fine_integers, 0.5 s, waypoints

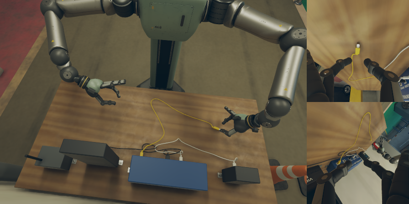R 492 -233 989, 18 85 -50, -63 49 60, 26, tips 0 -23 145, 23 99 133, 0 21 147, -23 103 129. L 541 343 889, -13 -41 -90, 96 -29 -1, 27, tips 0 23 145, 23 -103 129, 0 -21 147, -23 -103 129. Base. Camera 876 -22 1724, -47 -2 -88, -10 99 2
49226,-23349,98904,-6869,22682,11960,2634,0,-2288,14507,2303,9853,13276,0,2116,14688,-2303,10251,12897,54097,34340,88927,22738,16942,-5175,2701,0,2325,14531,2303,-10276,12909,0,-2146,14670,-2303,-10252,12930,0,0,0

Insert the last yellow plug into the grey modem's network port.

49249,-23392,98912,-6869,22682,11959,2598,0,-2260,14501,2303,10264,12878,0,2169,14705,-2303,10271,12879,53614,33377,83792,22733,16949,-5179,2699,0,2297,14526,2303,-10234,12912,0,-2119,14664,-2303,-10167,12997,9,4,3
